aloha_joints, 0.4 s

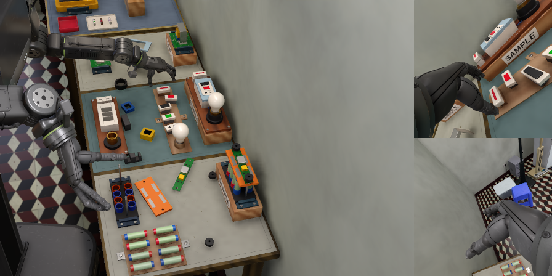R joints 23 127 -19 141 -121 64 16, 425 -429 529, 92 0 -39, -19 -88 -44, 81, tips 13 -10 103, 18 89 104, 3 90 105, -11 90 102, -24 88 86. L joints -12 27 9 93 11 -36 17, 458 432 70, 20 12 -97, -94 -26 -23, 72, tips 13 3 105, 20 -81 105, 5 -82 105, -9 -33 56, -18 -33 51. Torso joints 885. Base. Camera 565 -1099 1339, 3 70 -71, 100 2 6
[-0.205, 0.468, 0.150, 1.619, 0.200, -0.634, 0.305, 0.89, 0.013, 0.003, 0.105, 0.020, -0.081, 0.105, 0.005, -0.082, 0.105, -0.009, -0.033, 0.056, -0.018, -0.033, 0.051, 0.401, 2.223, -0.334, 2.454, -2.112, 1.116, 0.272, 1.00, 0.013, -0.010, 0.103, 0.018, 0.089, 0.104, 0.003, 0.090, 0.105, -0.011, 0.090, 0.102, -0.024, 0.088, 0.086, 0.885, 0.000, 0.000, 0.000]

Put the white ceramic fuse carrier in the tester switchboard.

[-0.057, 0.551, 0.040, 1.419, 0.407, -0.750, 0.240, 0.61, 0.013, -0.017, 0.104, 0.020, -0.071, 0.105, 0.005, -0.070, 0.104, -0.009, -0.033, 0.054, -0.017, -0.033, 0.049, 0.402, 2.223, -0.336, 2.454, -2.112, 1.116, 0.272, 1.00, 0.013, -0.010, 0.103, 0.018, 0.089, 0.104, 0.003, 0.090, 0.105, -0.011, 0.090, 0.102, -0.024, 0.088, 0.086, 0.885, 0.000, 0.000, 0.000]
